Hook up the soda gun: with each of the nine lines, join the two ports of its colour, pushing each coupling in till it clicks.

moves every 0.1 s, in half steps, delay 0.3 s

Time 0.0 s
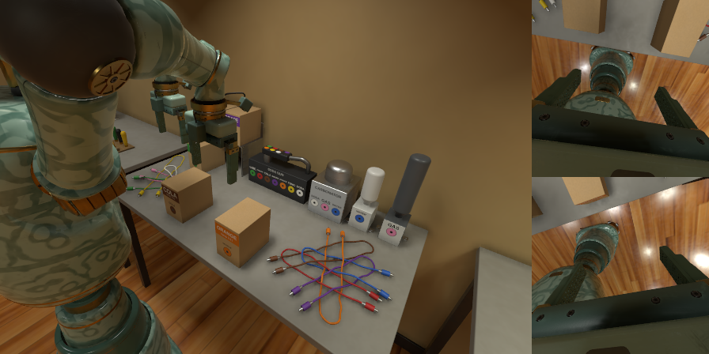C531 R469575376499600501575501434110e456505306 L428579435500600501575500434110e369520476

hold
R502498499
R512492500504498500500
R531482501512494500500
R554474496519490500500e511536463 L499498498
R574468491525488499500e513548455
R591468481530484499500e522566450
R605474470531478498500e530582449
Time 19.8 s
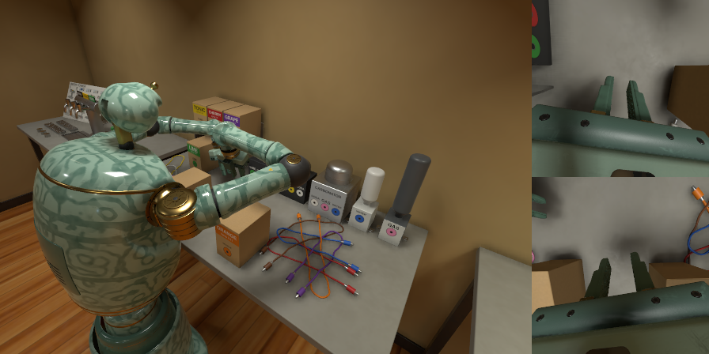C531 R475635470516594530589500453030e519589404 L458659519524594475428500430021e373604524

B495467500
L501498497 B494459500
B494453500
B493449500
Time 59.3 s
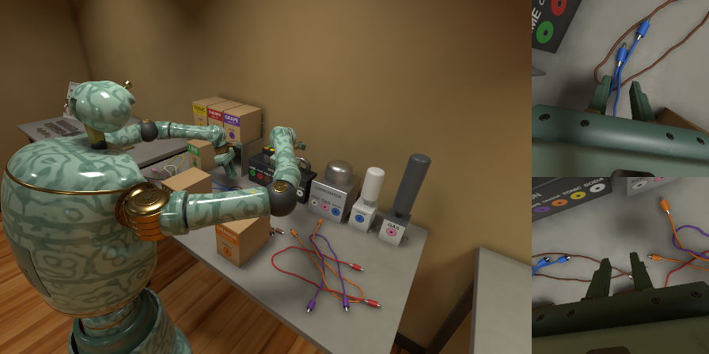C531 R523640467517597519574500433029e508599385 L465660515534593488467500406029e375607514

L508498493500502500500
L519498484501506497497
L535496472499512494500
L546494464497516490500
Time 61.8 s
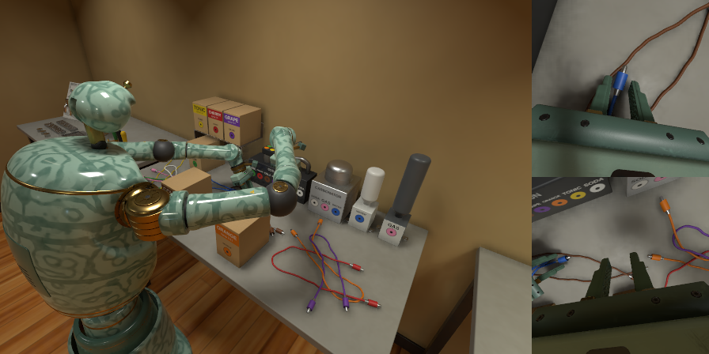C531 R523640467517597519574500433029e508599385 L489677499542588476451500413026e396620493

hold
hold
hold
L500498500500500500474
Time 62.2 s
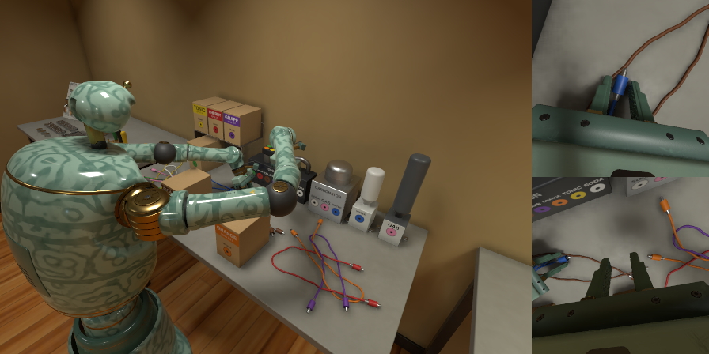C531 R523640467517597519574500433029e508599385 L489679499542588477452500412026e397621491

hold
hold
hold
hold
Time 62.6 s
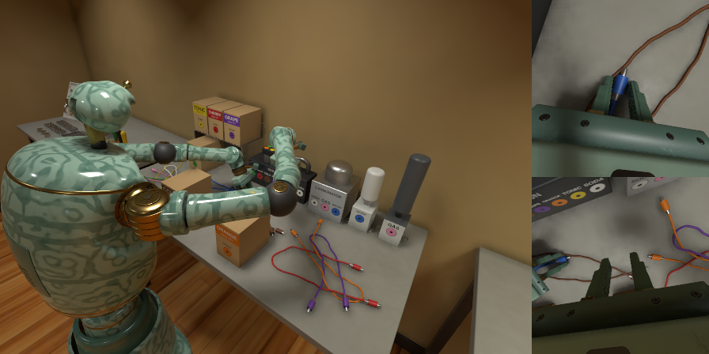C531 R523640467517597519574500433029e508599385 L489679499542588477452500412017e397621491

hold
L498496492500488500500
L495496487499476498500e468492544
L489496481501464497500
L484500472500454500500
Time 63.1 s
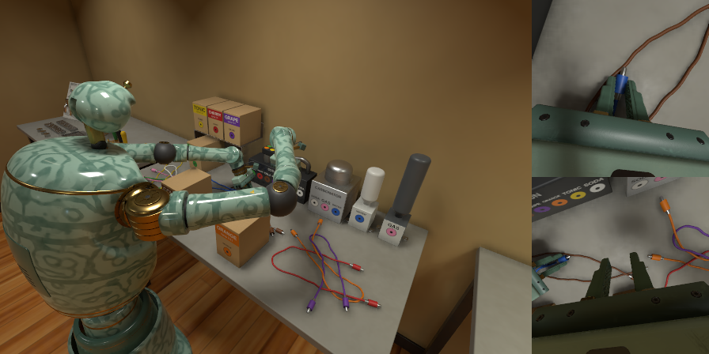C531 R523640467517597519574500433029e508599385 L489679499542588477453500412016e398621491

L486500473498460501500
L492500482497472499510
L495500491499484498500
L498500497500494500500
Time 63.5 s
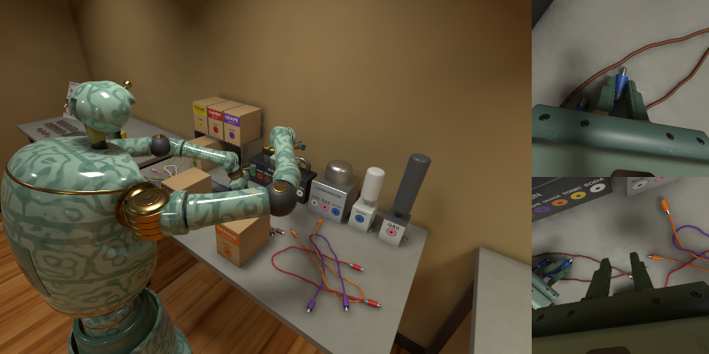C531 R523640467517597519574500433029e508599385 L487679494548587491480501402016e390617500

hold
hold
hold
L497498499
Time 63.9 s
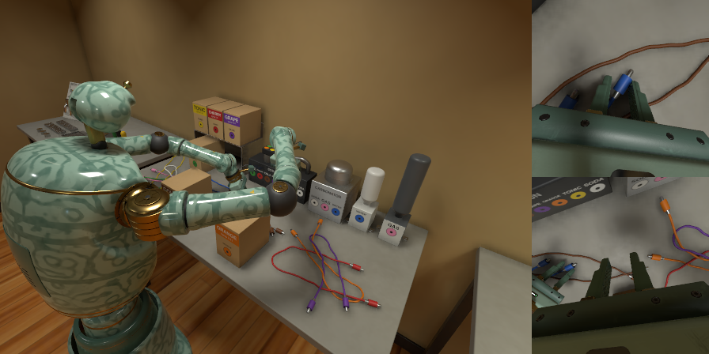C531 R523640467517597519574500433029e508599385 L486679492549587496490500400026e390615502

L497490499
L496480500500502500500
L494466501500504500500
L490454503500506500503
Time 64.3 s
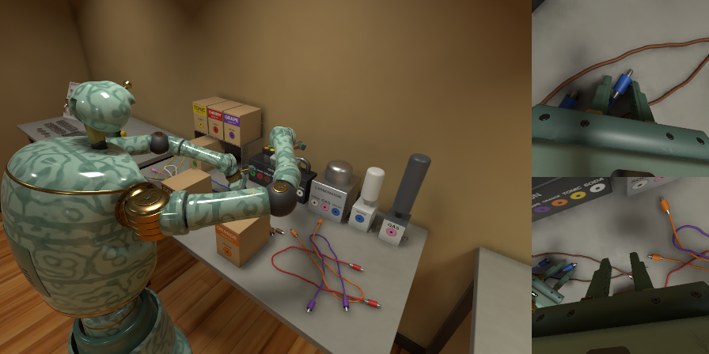C531 R523640467517597519574500433029e508599385 L486679492549587495490500401026e390615502

L483448515500510504500
L475448529500514507500
L462454546502520511500
L453460558504524514500
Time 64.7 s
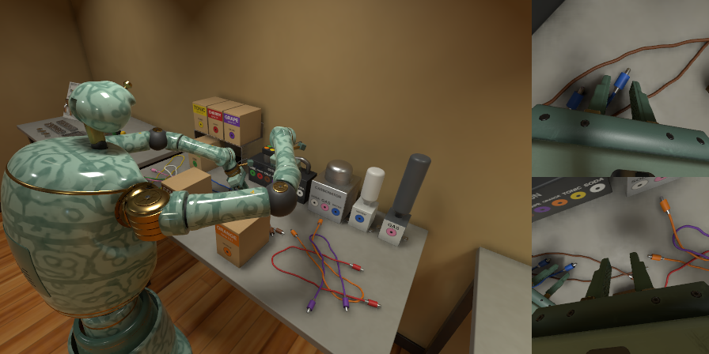C531 R523640467517597519574500433029e508599385 L484671493548587494486500401029e388611504

L452466561504526514500
L455470557503524512500e488480512
L467478543503516510500
L480486526504510507500
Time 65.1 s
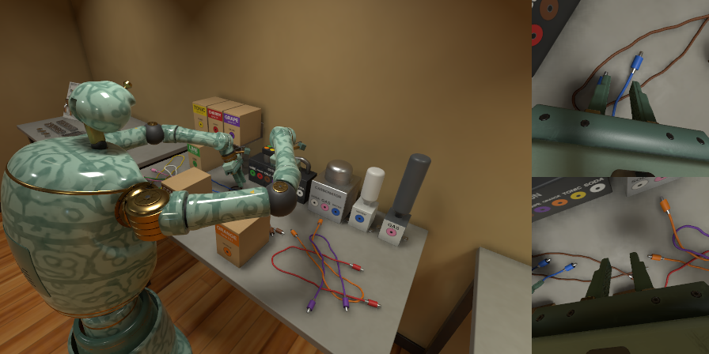C531 R523640467517597519574500433029e508599385 L476661504539591489471500404029e383607508

L489492513502506503500
hold
hold
hold
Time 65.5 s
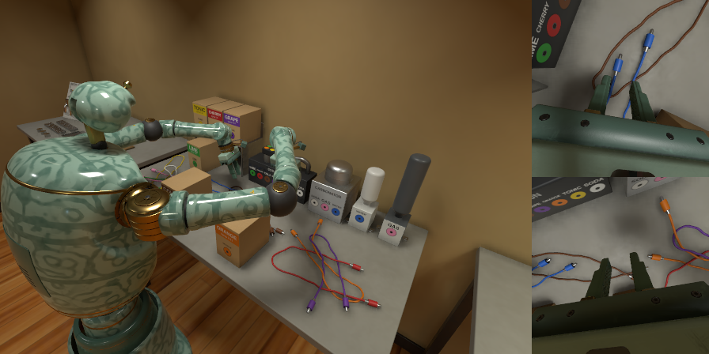C531 R523640467517597519574500433029e508599385 L470657512532594486460501408029e381604510

R493502504500506500500 L489498502500494500500
R483506510502514499500 L479498508501490502500
R469510518501526497500 L461496516501482502500
R458516527501538497500 L443494522501472502500
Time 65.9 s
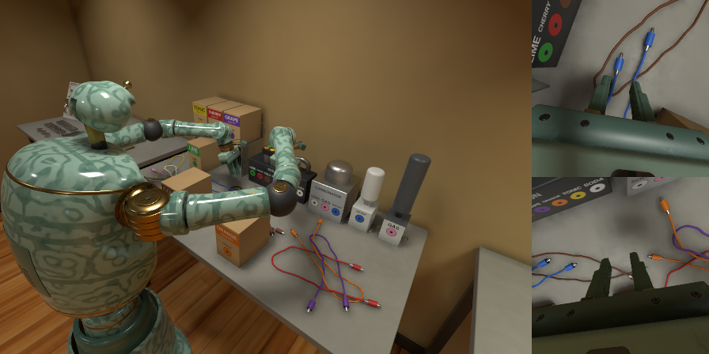C531 R523640467517597519574500433029e508599385 L470657512532594486460500408029e381604510

R445522537502548496500 L427494529499464503500
R435526543504556495500 L415494534500460504500
R433526544504562495500 L408494536500458504500
R430526543502562496500 L408492536499456505500e419468520
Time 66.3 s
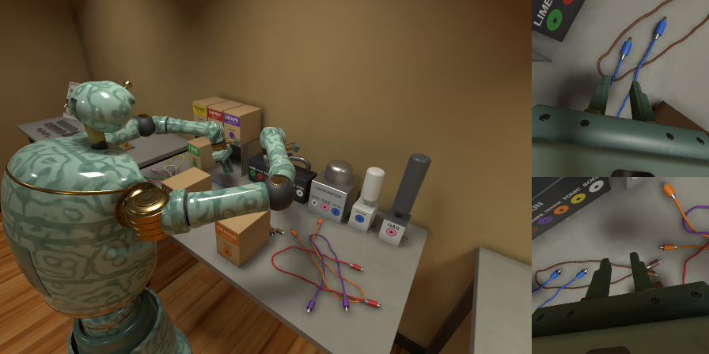C531 R516643472522596515556500417029e507598390 L460656517532594493476501403029e372601515

R430528543501562495500 L408492536499456505500e422468514
R429528545501564495500 L406492537499456505500e424474510
R428528543501562495500 L405492535499456505500e424478505
R429526542501560495500 L409492535499456505500e428478501
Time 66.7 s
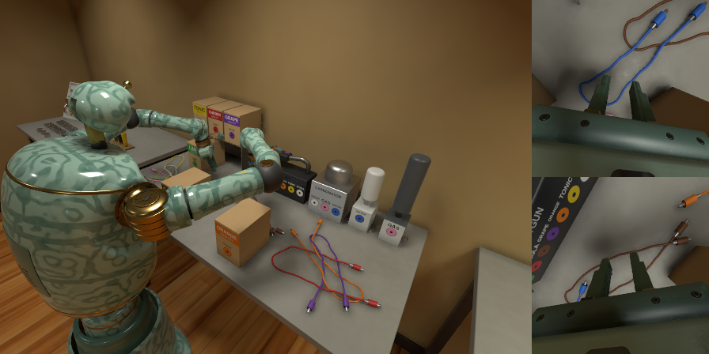C531 R501650482529595504514500401029e501595406 L440655525530595503509500400029e354595521

R440520536502552496500 L422494530499462505500
R450518530501542497500e438496553 L435496524499470505500
R465514519500530500500e447482541 L455496518499478503500
R479506512502518499500e461478525 L471496510499486503500
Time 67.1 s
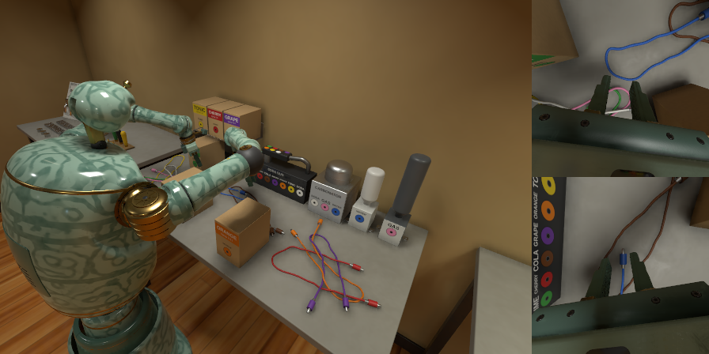C531 R485656491532594489468499405029e487593425 L421654533526596511541500409029e337590523

R491500505502508499500e479486512 L486496504
hold
R499500498 L499500498500500500500
hold
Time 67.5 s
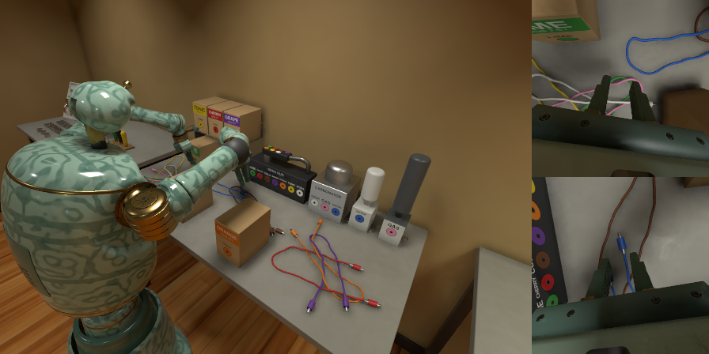C531 R479659495530594482450500414029e476590435 L412653536522597514553500415029e329589522

R500500500
R499508498498500497500
R497520499496498493500
R497536499494498490500
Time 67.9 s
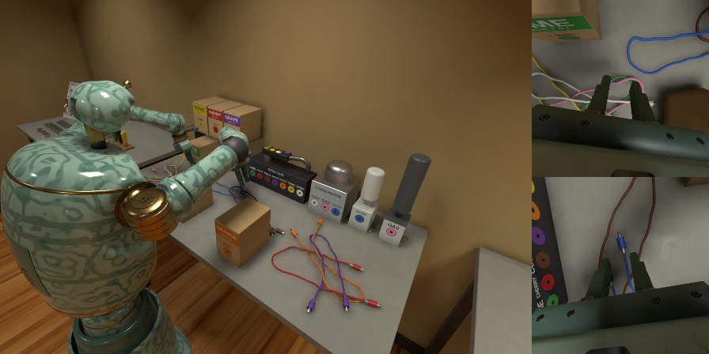C531 R479659495530594483450500414029e475590435 L412653536522597514554500416029e329589522

R500548496495496487500e479522519
R505556492495496487500
R513556490495498491500
R517552490
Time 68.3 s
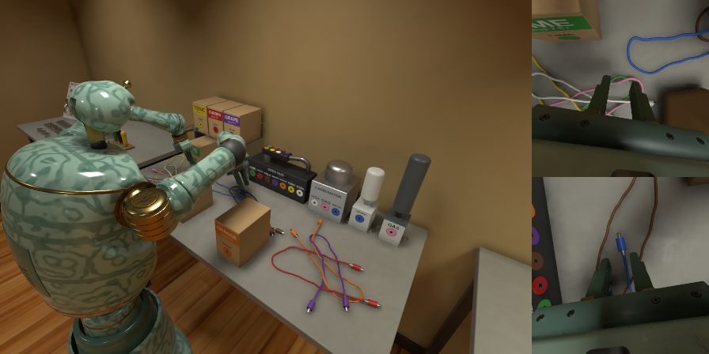C531 R478665495535591480450500413029e472593437 L412653536522597514554500416029e329589522

R517544490
R517534490
R513526490
R508516493
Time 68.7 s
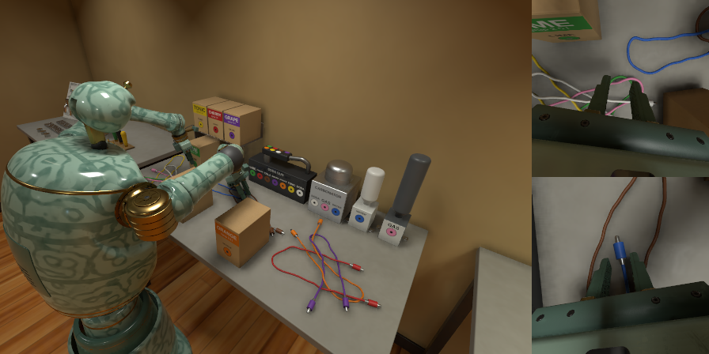C531 R481677493540589477452500413029e470600439 L412653536522597514553500416029e329589522

R505510497
R502504499
hold
R499498498500498500471
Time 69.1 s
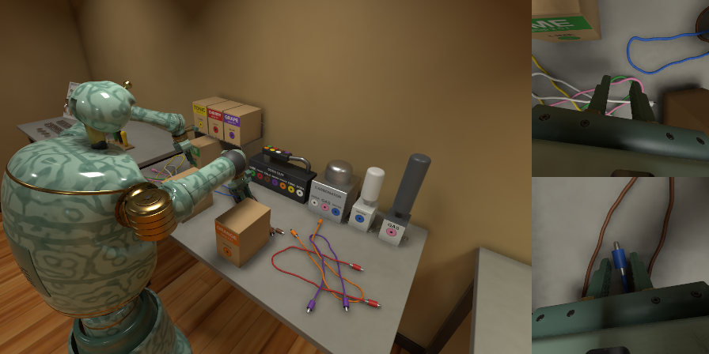C531 R484683492540589478452500412029e472603439 L412653536522597514554500416029e329589522

R499498498
hold
hold
hold
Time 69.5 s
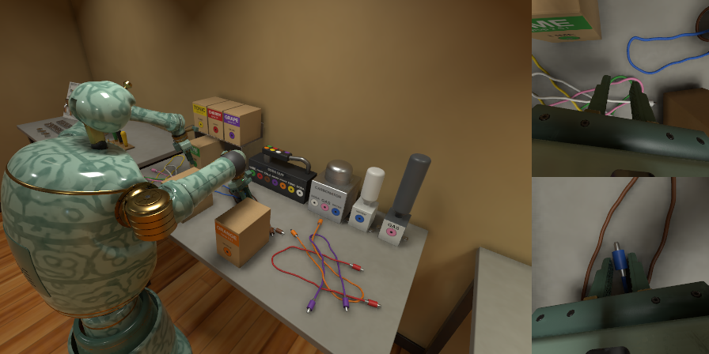C531 R484683492540589478452500412017e472604438 L412653536522597514554500416029e329589522

hold
R497492499
R496482500
R490468499504496502500
R480458498505490509500
R465446493507480517500
R452438489508470525500
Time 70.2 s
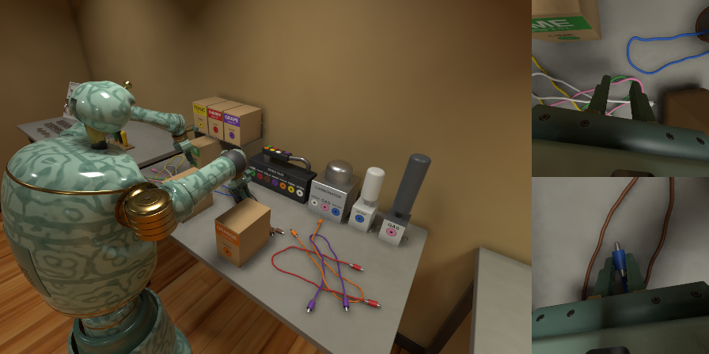C531 R483681492540589478452500412016e472603438 L412653536522597514554500416029e329589522

R440434485508462530500 L509500495500506500500
R432432482506456529500 L521500492500512500500
R432432480501454518500 L540500485501520497500
R434430479499454503500 L556502481502528496500
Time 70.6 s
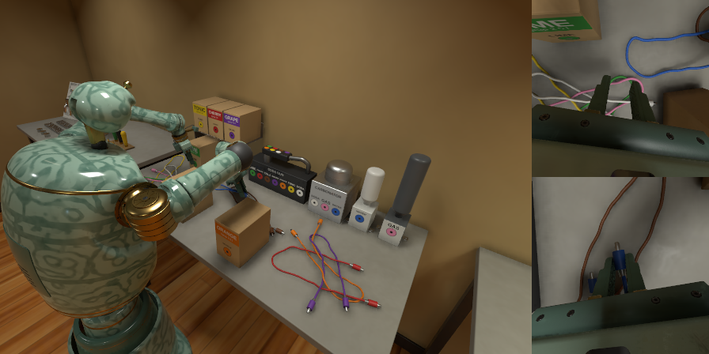C531 R476670491532594489466501406016e480592432 L412653536522597514553500416029e329589522

R439430480500456484500 L572504472502538496500
R447434480501458469500 L583504467502544496500
R453440484503462466500 L589506466500546496500
R461448488505468469500 L591504465500548496500
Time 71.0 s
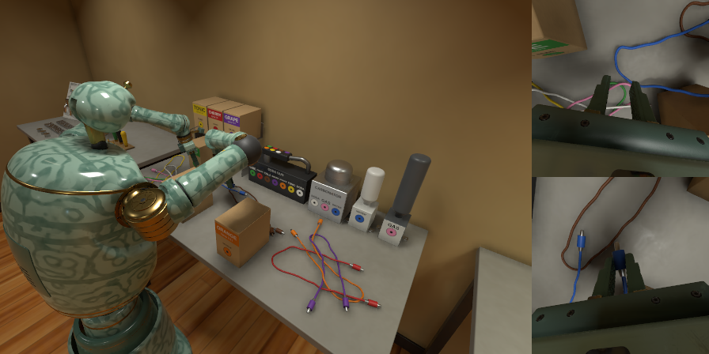C531 R462655487523597501500501400016e485582425 L420654533525596511540500408029e335590523

R470462492506476478500 L592504464501550495500
R480476493504486486500 L594504463500550493500
R491488496501494495500 L591504465499548494500
L587504467500546496500
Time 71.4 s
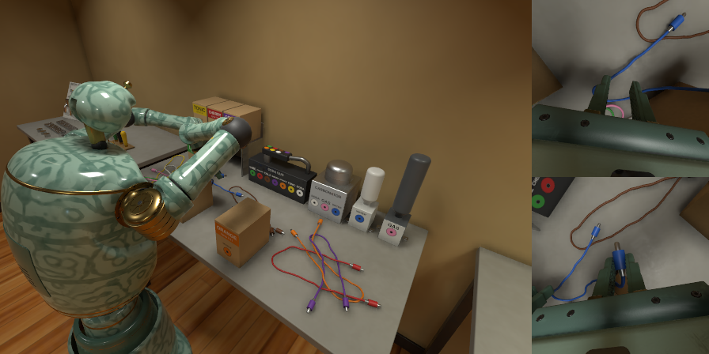C531 R452642484543589513528500404016e476570426 L439655526529596502507500400029e351595522

L575504470500540496500e578518463
L561504473500532496500
L544502483501522497500
L525500492501514497500
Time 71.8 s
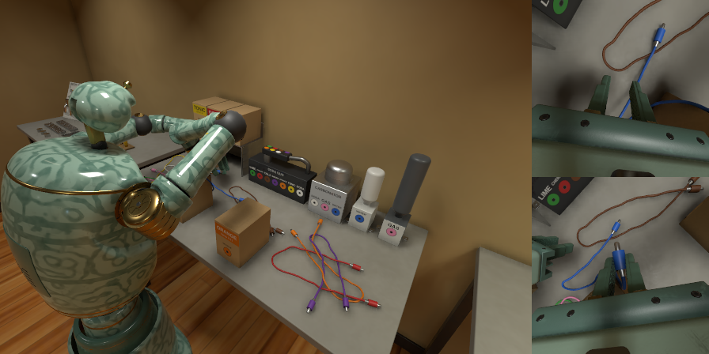C531 R450639483548586517534500406016e473567426 L459656518531595490470499405029e371602516

L511498496
hold
hold
hold
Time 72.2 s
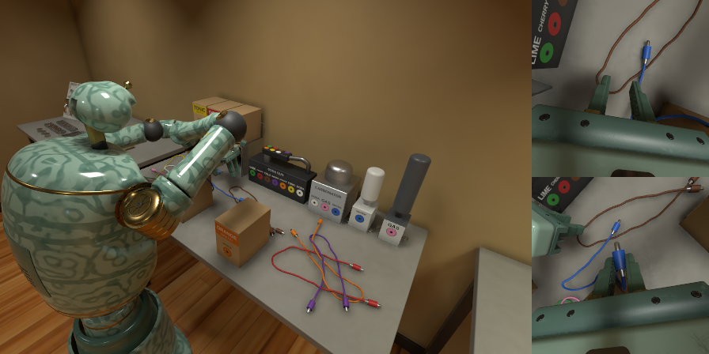C531 R450639483547586517534500406016e473567426 L469657514530594483453500412029e382604509

R496498500
R493498504 B500497500
R486498508 B500493500
R485498509500498500500 B501490499
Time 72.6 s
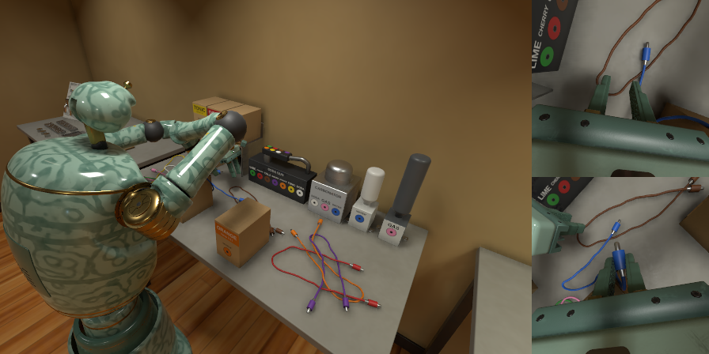C531 R450639483547586517534500406016e474567426 L470657514530594483452500412029e382604509

R479498512 L501498497 B501488499
R476500514 B500487499
R474498515 B500487499
R478498513 B501488499
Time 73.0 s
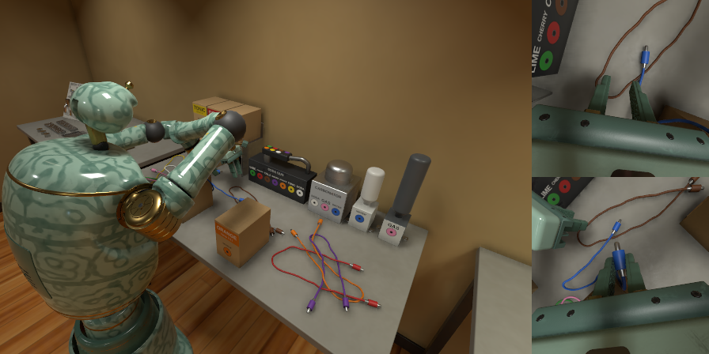C531 R450639483548586517535500406016e473567427 L472657512530594483452500412029e384604508

R480500514 B501489499
R483500510 B500491499
R487498505 B500494500
hold
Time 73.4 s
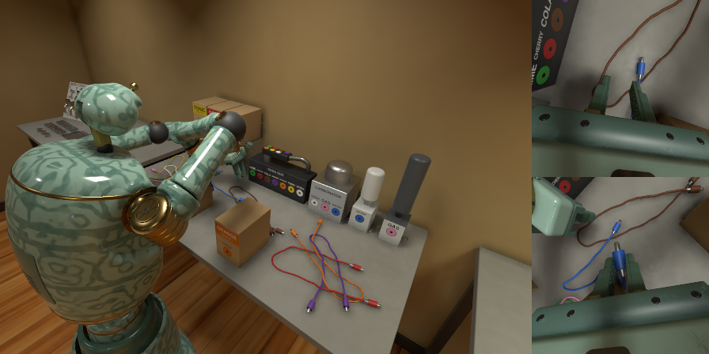C531 R450639483548586517534500406016e473567426 L477657509530594483452500412029e389604504

hold
hold
hold
hold
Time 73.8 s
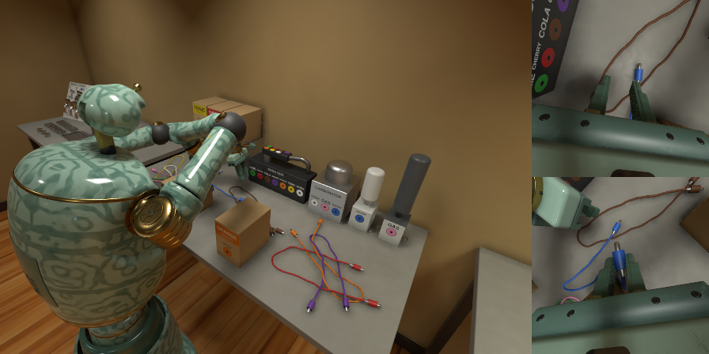C531 R450639483548586517534500406016e473567426 L479657507530594483452500412029e392604503

R504498500499494503500 L489496502500496500500
R513496502498488504500 L476494507500494500500
R523492503497478506500 L459490513501488502500
R532488502496468509500 L440486517501482502500
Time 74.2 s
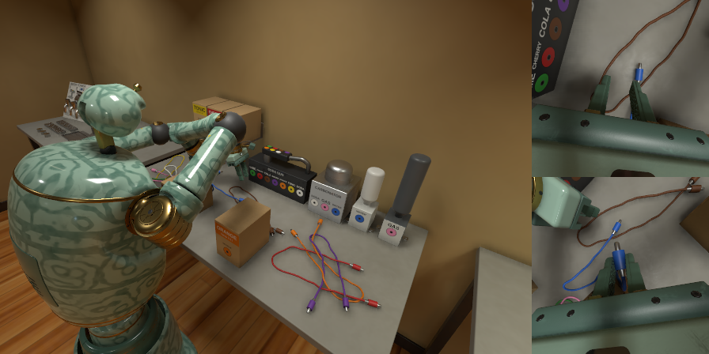C531 R450639483548586517534500406016e473567426 L479657507530594483452500412029e391604503

R541486503493460511500 L423482523501478502500
R547486505489454513500 L410480525499474503500
R544488504490456511500 L405478528499472503500
R537488504493464509500 L405480528499472503500e407470523
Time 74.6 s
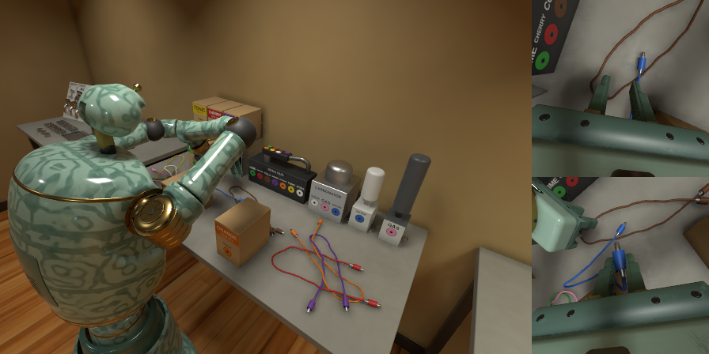C531 R454638484540589523550500413016e483571422 L470655510531594487460500408029e382602509

R526490501494474506500 L401478529499472503500
R516494500495484503500 L402478528500472504500
L402478530500472504500
L402478530499472505500
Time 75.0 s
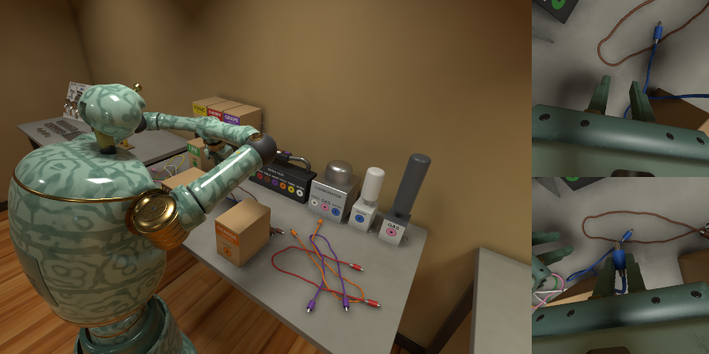C531 R464635485524593528574501433016e496579413 L451651516532594494480500402029e361597516

L402478528498472504500
R499498498 L401480529499472503500
L401480529500472504500
L402478528499472505500
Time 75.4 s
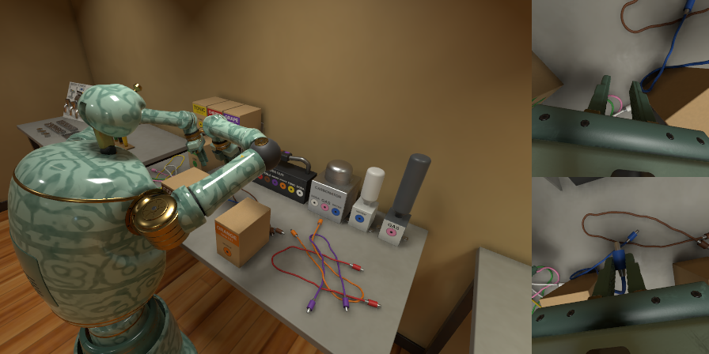C531 R466634485521594527579500438016e498580412 L430647523531595501501500400029e341593517

L402478528498472504500
L401478529499470503500
L402478528500472504500
L405480528499472505500
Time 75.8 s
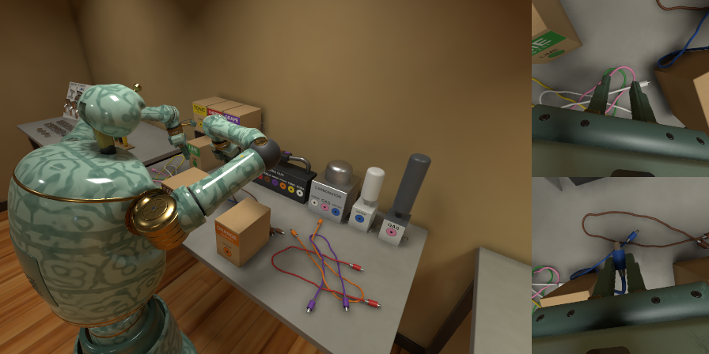C531 R466634485521594527579500438016e498580412 L409642529528596506522500402029e322592514

L417482524498476504500
L428484519499480503500
L450490513499486503500
L468492509499490503500
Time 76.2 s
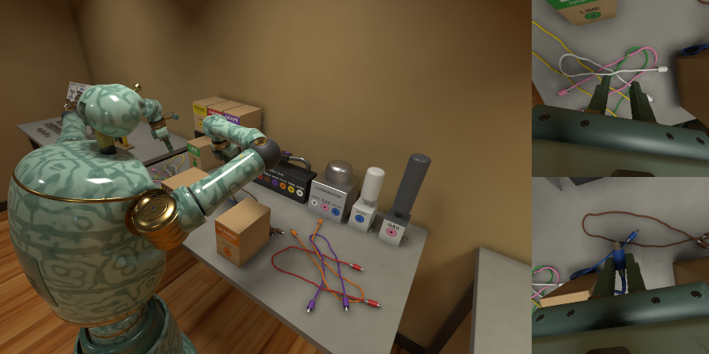C531 R466634485521594527579500438016e498580412 L388638535525596512542500409029e306594507

L484496505
L496498500500498500500
hold
hold
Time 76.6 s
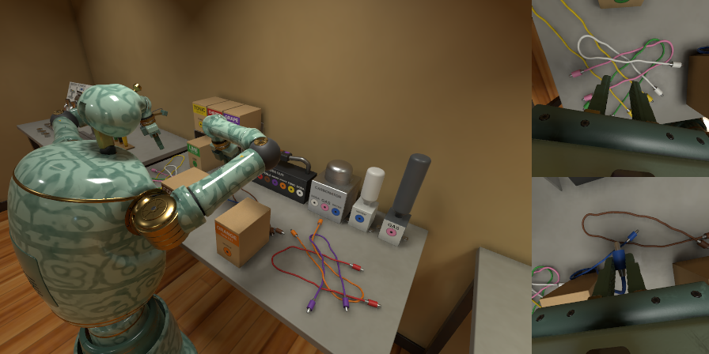C531 R466634485521594527579500438016e498580412 L376636539522597514553500415029e299596503

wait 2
B500498500
B501490500
B503480500
B504470500
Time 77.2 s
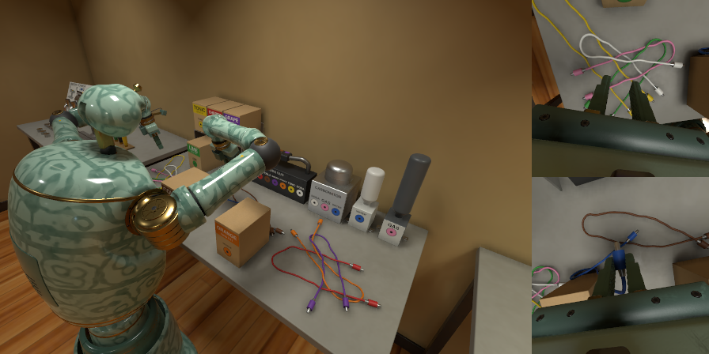C531 R466634485521594527579500438016e498580412 L376636539522597514554500416029e299596502

B505460500
B506451501
L501498497 B508445501
B508441500
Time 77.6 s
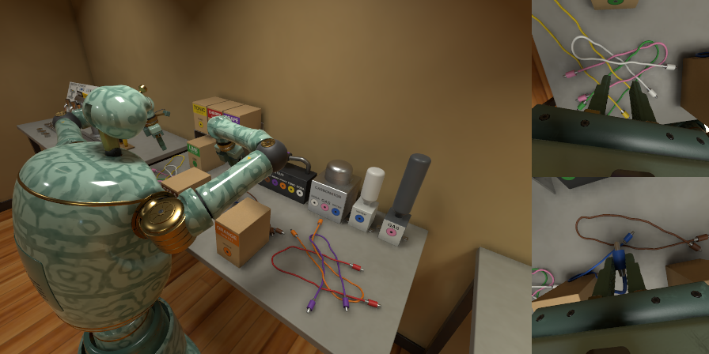C531 R473634481521594527579500438016e505580408 L382636535522597514553499415029e306596498

B508436500
B508435501
B509435500
B509435500
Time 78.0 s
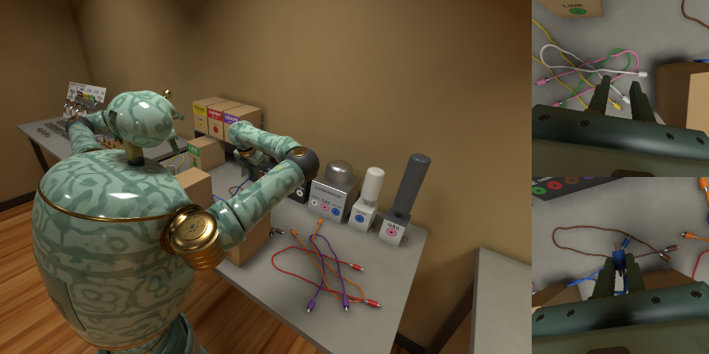C531 R493634469521594527579500438016e526580396 L403636523522597514554500416029e326596486

B508439500
B507444500
B506451501
B505459501
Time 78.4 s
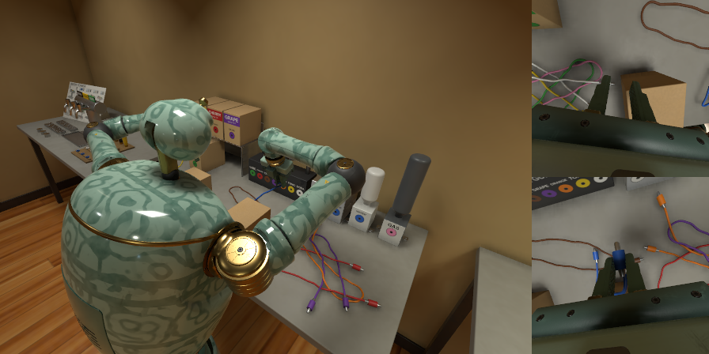C531 R519634455521594527579500439016e551580381 L428636508522597514554500416029e351596471

B504468500
B503478500
B502488500
hold
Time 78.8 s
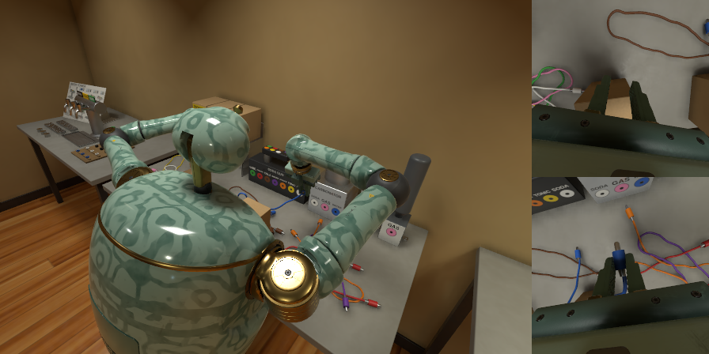C531 R538634443521594527579501439016e570580370 L447636496522597514554500416029e370596460

hold
hold
hold
hold
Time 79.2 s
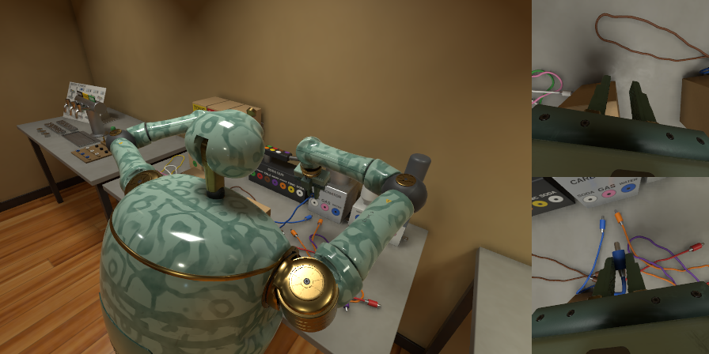C531 R543634440521594527579500439016e576580367 L452636493522597514554500416029e375596457

hold
hold
R508504498502500499500
R519512496
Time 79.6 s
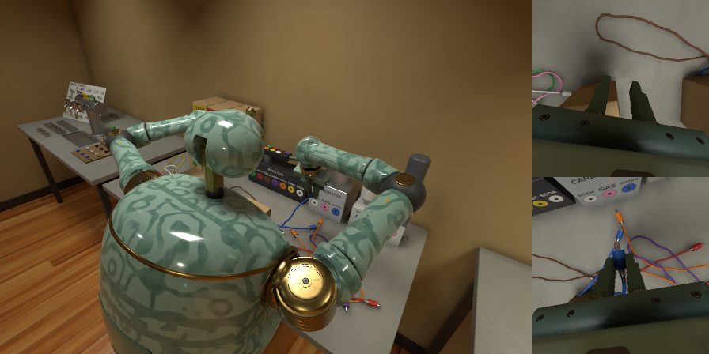C531 R543634440521594527579500439016e575580367 L452636493522597514554500416029e375596457

R535522493503500498500
R550530491506500494500
R565540487508500493500
R573548487509500492500
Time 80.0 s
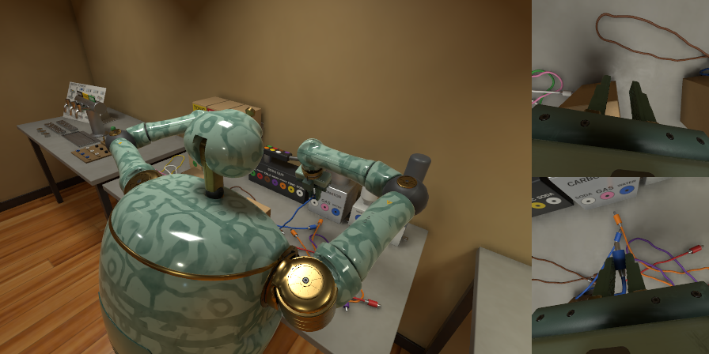C531 R546636440521594528579500439016e577581366 L452636493522597514554500416029e375596457

R578552486509500492500
R581552487509500492500
R577550489509500492500
R574550491509500492500
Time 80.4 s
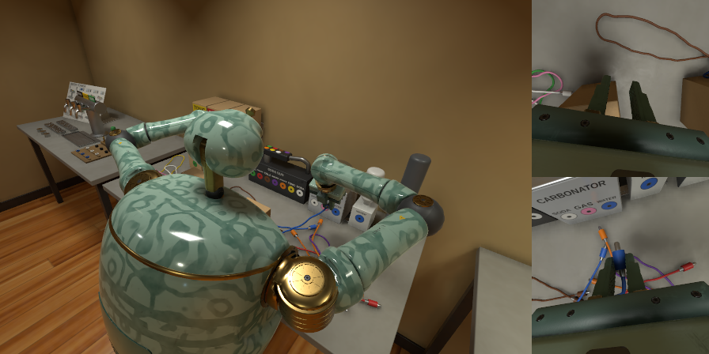C531 R560646437526590534579500439016e584589359 L452636493522597514554500416029e375596457

R563548500508500493500
R552546509507500496500
R541546518
R530542524
